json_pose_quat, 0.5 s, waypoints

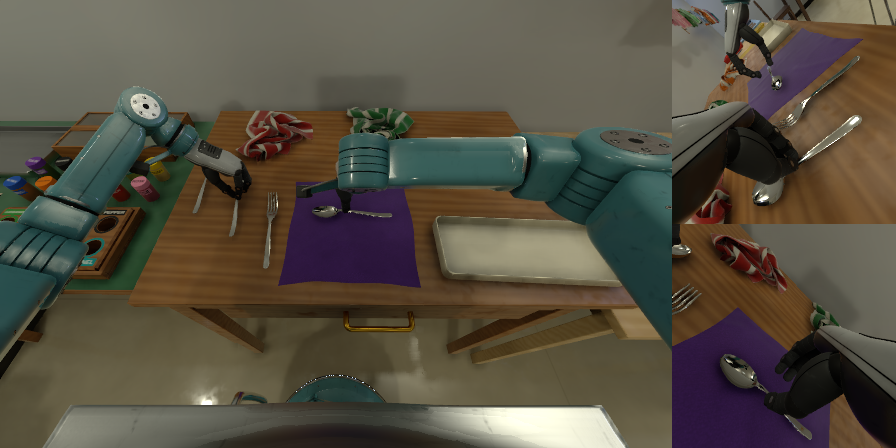R 524 -20 871, 0 0 -100, 100 1 0, 28, tips 15 25 124, 21 68 125, 4 68 125. L 561 237 852, -1 0 -100, -3 100 0, 0, tips 15 -40 123, 21 -50 125, 4 -50 124. Base. Head 0 55. Camera 165 0 1291, 57 0 -82, 0 -100 0
{"right": {"position": [0.524, -0.020, 0.871], "rotation": [0.001, 0.705, 0.709, 0.002], "gripper": 0.028, "thumb": [0.015, 0.025, 0.124], "index": [0.021, 0.068, 0.125], "middle": [0.004, 0.068, 0.125]}, "left": {"position": [0.561, 0.237, 0.852], "rotation": [0.003, 0.017, -1.000, 0.002], "gripper": 0.000, "thumb": [0.015, -0.040, 0.123], "index": [0.021, -0.050, 0.125], "middle": [0.004, -0.050, 0.124]}, "base": [0.000, 0.000, 0.000], "head": [0.001, 0.959]}

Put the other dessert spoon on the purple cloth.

{"right": {"position": [0.520, -0.047, 0.904], "rotation": [0.000, 0.665, 0.747, 0.000], "gripper": 0.027, "index": [0.021, 0.067, 0.125]}, "left": {"position": [0.561, 0.235, 0.871], "gripper": 0.001, "thumb": [0.016, -0.049, 0.120], "index": [0.020, -0.044, 0.122], "middle": [0.005, -0.047, 0.123]}}
